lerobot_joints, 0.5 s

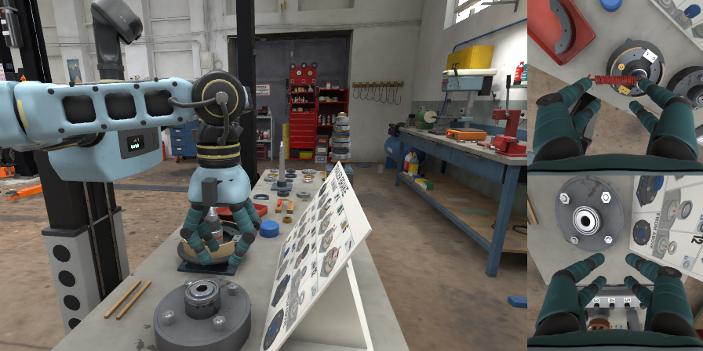R joints 102 72 -97 99 94 -94 28, 465 -378 1042, 0 0 -100, 100 -1 0, 27, tips 19 -21 131, 19 22 131, -19 21 131, -19 -21 131. L joints 99 18 -85 115 101 -94 -141, 328 -9 1068, 0 1 -100, 52 -86 0, 60, tips 18 38 131, 19 -38 131, -19 -29 131, -19 29 131. Torso joints 732. Base. Camera 584 -749 1258, -15 96 -25, 99 15 -1
{"right_j1.pos": 102.5, "right_j2.pos": 72.2, "right_j3.pos": -97.2, "right_j4.pos": 99.1, "right_j5.pos": 94.5, "right_j6.pos": -93.9, "right_j7.pos": 27.6, "right_grip.pos": 24, "right_thumb_x.pos": 18.9, "right_thumb_y.pos": -21.4, "right_thumb_z.pos": 131.4, "right_index_x.pos": 18.6, "right_index_y.pos": 21.6, "right_index_z.pos": 130.8, "right_middle_x.pos": -18.6, "right_middle_y.pos": 20.9, "right_middle_z.pos": 130.9, "right_ring_x.pos": -18.6, "right_ring_y.pos": -21.0, "right_ring_z.pos": 131.1, "left_j1.pos": 98.7, "left_j2.pos": 18.4, "left_j3.pos": -84.6, "left_j4.pos": 115.1, "left_j5.pos": 100.6, "left_j6.pos": -94.1, "left_j7.pos": -141.4, "left_grip.pos": 54, "left_thumb_x.pos": 18.3, "left_thumb_y.pos": 38.1, "left_thumb_z.pos": 131.2, "left_index_x.pos": 18.6, "left_index_y.pos": -38.5, "left_index_z.pos": 131.3, "left_middle_x.pos": -18.6, "left_middle_y.pos": -29.4, "left_middle_z.pos": 130.9, "left_ring_x.pos": -18.6, "left_ring_y.pos": 29.2, "left_ring_z.pos": 130.7, "t1.pos": 731.7, "forward.pos": 0.0, "left.pos": 0.0, "turn_left.pos": 0.0}

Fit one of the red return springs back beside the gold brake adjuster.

{"right_j1.pos": 102.5, "right_j2.pos": 72.0, "right_j3.pos": -97.2, "right_j4.pos": 99.1, "right_j5.pos": 94.5, "right_j6.pos": -94.0, "right_j7.pos": 27.7, "right_grip.pos": 24, "right_thumb_x.pos": 18.9, "right_thumb_y.pos": -21.4, "right_thumb_z.pos": 131.5, "right_index_x.pos": 18.6, "right_index_y.pos": 21.4, "right_index_z.pos": 130.8, "right_middle_x.pos": -18.6, "right_middle_y.pos": 21.0, "right_middle_z.pos": 130.9, "right_ring_x.pos": -18.6, "right_ring_y.pos": -20.5, "right_ring_z.pos": 131.1, "left_j1.pos": 90.2, "left_j2.pos": 2.8, "left_j3.pos": -94.3, "left_j4.pos": 111.0, "left_j5.pos": 88.4, "left_j6.pos": -85.8, "left_j7.pos": -162.0, "left_grip.pos": 41, "left_thumb_x.pos": 18.3, "left_thumb_y.pos": 34.9, "left_thumb_z.pos": 130.9, "left_index_x.pos": 18.6, "left_index_y.pos": -32.8, "left_index_z.pos": 131.3, "left_middle_x.pos": -18.6, "left_middle_y.pos": -31.9, "left_middle_z.pos": 131.2, "left_ring_x.pos": -18.6, "left_ring_y.pos": 31.7, "left_ring_z.pos": 131.0, "t1.pos": 731.8, "forward.pos": 0.0, "left.pos": 0.0, "turn_left.pos": 0.0}
